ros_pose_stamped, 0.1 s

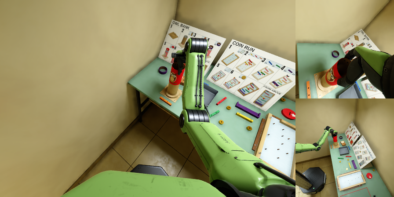R 672 -115 236, -1 -1 -100, 99 12 -1, 67, tips 15 7 124, 24 89 125, 7 90 125, -10 43 56. Base. Camera 121 6 722, 56 5 -83, 9 -100 0
pose: {position: {x: 0.6718, y: -0.1147, z: 0.2355}, orientation: {x: -0.662, y: -0.749, z: 0.005, w: 0.002}}
gripper: {position: 0.0667}
thumb: {thumb_x: 0.0147, thumb_y: 0.0075, thumb_z: 0.1243}
index: {index_x: 0.0240, index_y: 0.0885, index_z: 0.1252}
middle: {middle_x: 0.0067, middle_y: 0.0898, middle_z: 0.1250}
ring: {ring_x: -0.0100, ring_y: 0.0429, ring_z: 0.0558}
base: {forward: 0.0000, left: 0.0000, turn_left: 0.000}

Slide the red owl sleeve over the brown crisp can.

pose: {position: {x: 0.6716, y: -0.1147, z: 0.2329}, orientation: {x: -0.662, y: -0.750, z: 0.004, w: 0.002}}
gripper: {position: 0.0519}
thumb: {thumb_x: 0.0153, thumb_y: 0.0244, thumb_z: 0.1234}
index: {index_x: 0.0236, index_y: 0.0793, index_z: 0.1253}
middle: {middle_x: 0.0065, middle_y: 0.0822, middle_z: 0.1243}
ring: {ring_x: -0.0099, ring_y: 0.0425, ring_z: 0.0560}
base: {forward: -0.0001, left: 0.0000, turn_left: 0.001}
